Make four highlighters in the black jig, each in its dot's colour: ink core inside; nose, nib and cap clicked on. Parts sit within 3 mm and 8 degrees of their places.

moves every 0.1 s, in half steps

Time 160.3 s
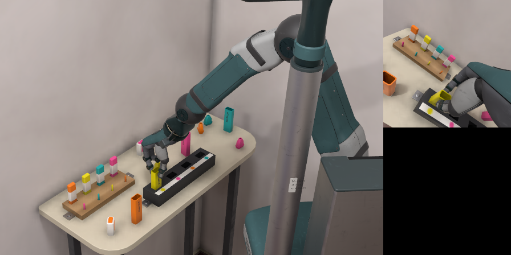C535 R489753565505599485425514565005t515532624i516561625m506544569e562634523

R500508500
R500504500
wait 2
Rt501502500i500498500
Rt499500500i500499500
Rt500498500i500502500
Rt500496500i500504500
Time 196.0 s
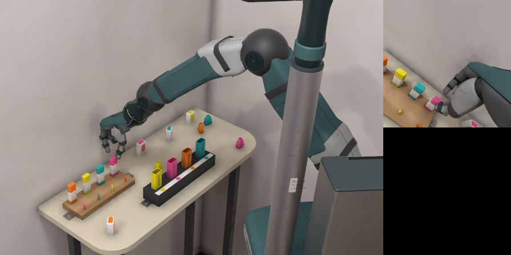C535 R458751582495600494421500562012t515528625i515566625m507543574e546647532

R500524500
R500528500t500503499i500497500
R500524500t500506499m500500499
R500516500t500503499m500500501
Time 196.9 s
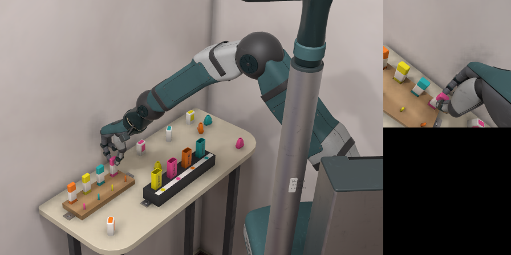C535 R458756582495600494421500562004t516533624i515562625m506543574e544649533

Rt500503500i501495500m500500501
Rt500503501i501495500
Rt500501500i500497500
Rt500502499i500497499m500500499
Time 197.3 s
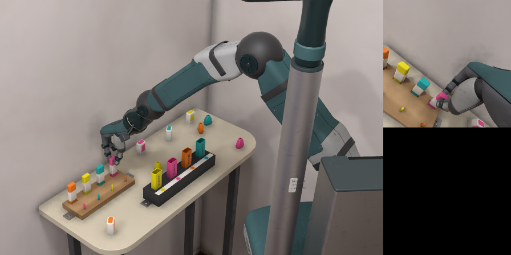C535 R458756582495600494421500562001t515535625i516558626m506543575e544649533

Rm500500497
Rt501505499i501495499
R500496500i501496499m500500497
R500488500m500500497
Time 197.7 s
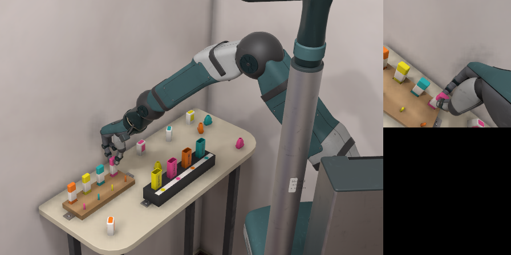C535 R458756582495600494421500562001t515535624i516557626m506543572e544649533

R500480500t500505499m500500497
R502476500
R502480500
R500486500
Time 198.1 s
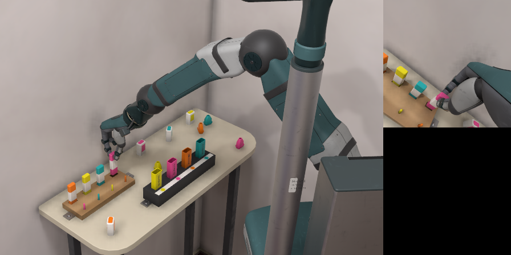C535 R458752582495600494421500562000t515535624i516558626m507543569e546647532

hold
hold
hold
R502488500
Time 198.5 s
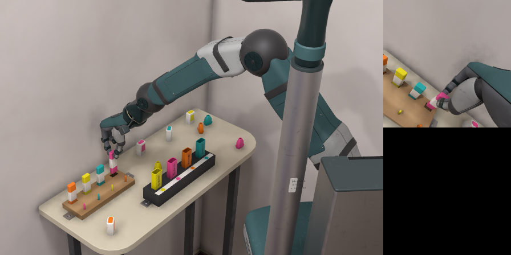C535 R458751582495600494421500562000t515535624i516558626m507543569e546647532

R508478500
R530468497
R556466493502502500500
R582460489502502500500
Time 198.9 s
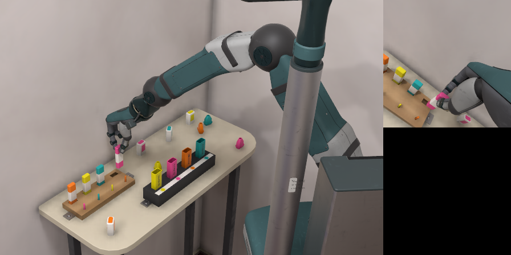C535 R464745581495600495422499562000t515535624i516558626m507543569e552642529

R602458486501504498500
R607456485501504498500
R604458486503504497500
R590466489501506498500
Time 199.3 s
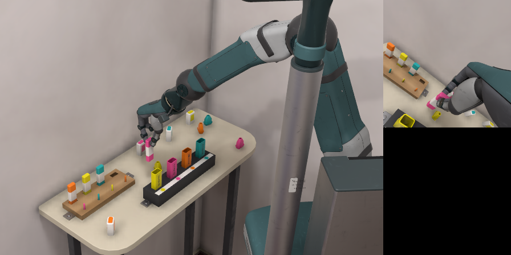C535 R486736578496600498424498565000t515535624i516558626m507543569e569631521

R574474491501504496500
R551488496501502496500
R531500499500502498500
R515508501
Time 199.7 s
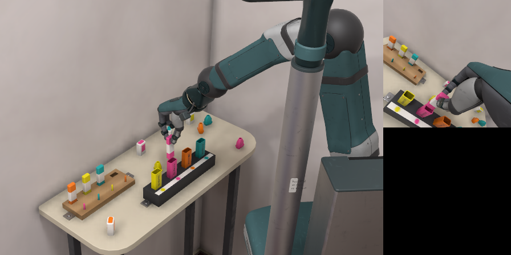C535 R497733576497600499426499567000t515535624i516558626m507543569e577628515

R504512501
R502508501500500498500
Rt501504499i500496499
hold
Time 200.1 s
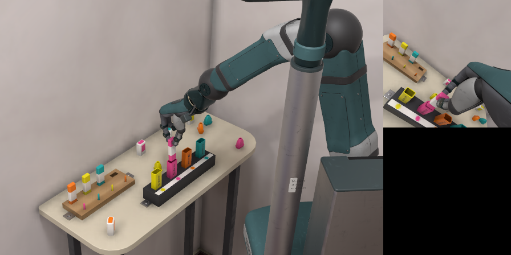C535 R498734576498600498426499567000t515535624i516558626m507543569e577628516

R500500500
hold
R500502502
R500504502500502502500
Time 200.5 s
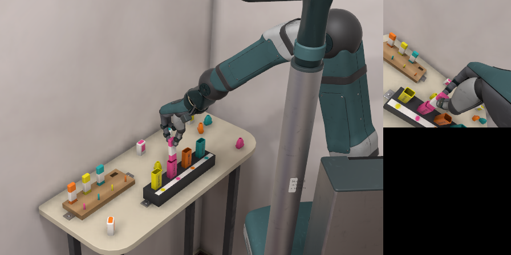C535 R498734576498600498426500567000t515535624i516558626m507543569e577628516

R499508504
R499510504
R499510504
R499510504
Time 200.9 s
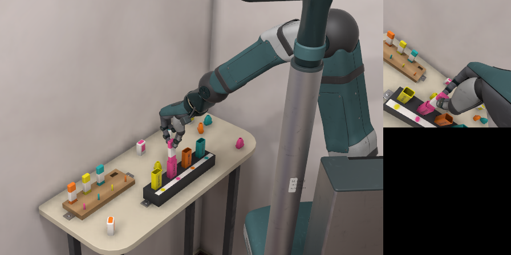C535 R498736577497600498426499568000t515535624i516558626m507543569e575628517

R500516502
R502524501
R502530501
R502534501
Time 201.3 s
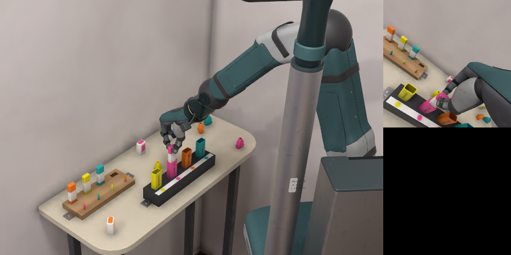C535 R498742578497600499426499568000t515535624i516558626m507543569e573629519

R502536500
R502532500
R500524500
R500514500
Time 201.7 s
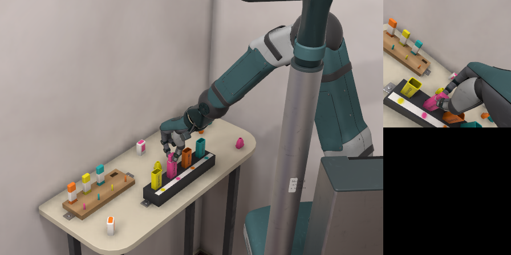C535 R498748577497600498427499568000t515535624i516558626m507543569e569631523

R500506500
hold
hold
Ri501497499
Rt500501500i500499500
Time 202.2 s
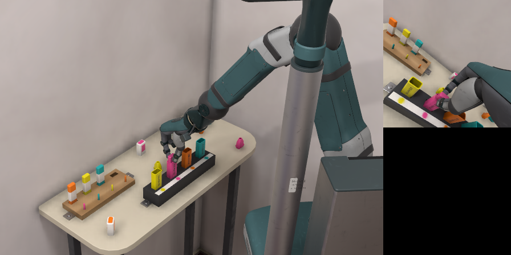C535 R498749577497600499426499568000t515535624i516558626m507543569e569632523

Rt500499500i500501500
Rt500497500i499503500
Rt500495500i499505500
Rt500493500i499507500m500500502
